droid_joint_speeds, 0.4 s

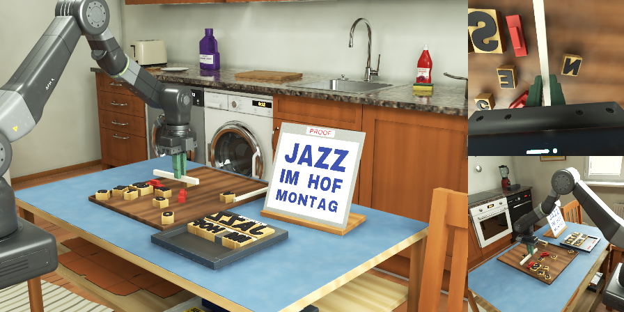R joints -11 56 67 0 56 -85, 666 53 56, 0 0 -100, 99 11 0, 11. Torso joints 462. Base. Camera -381 -1232 530, 68 69 -25, 71 -71 -1

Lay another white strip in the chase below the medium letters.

[0.18, -0.17, 0.28, 0.00, -0.11, -0.15, 0.93, 0.000, 0.000, 0.000, 0.000]
